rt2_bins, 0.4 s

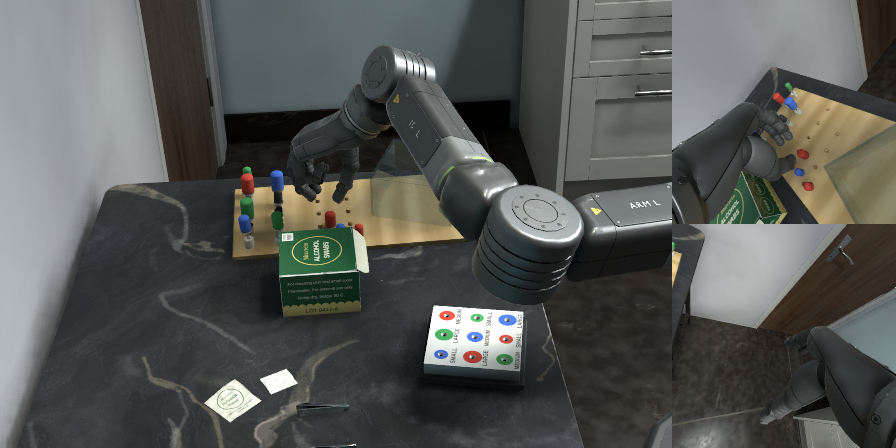R 564 -148 236, 0 0 -100, 100 0 0, 96, tips 15 -12 123, 21 106 124, 4 106 125, -13 107 122, -28 104 102. L 677 290 65, 5 1 -100, -99 -10 -5, 20, tips 15 -29 124, 24 -65 125, 6 -65 125, -10 -40 66, -21 -39 60. Camera 63 1330 796, 42 -73 -55, -88 -47 -5

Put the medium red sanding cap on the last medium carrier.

0 129 128 128 128 128 128 0 128 128 128 128 128 128 128 128 128 128 128 128 128 128 128 127 126 121 129 128 142 201 128 128 128 128 128 128 128 128 128 128 128 128 128 128 128
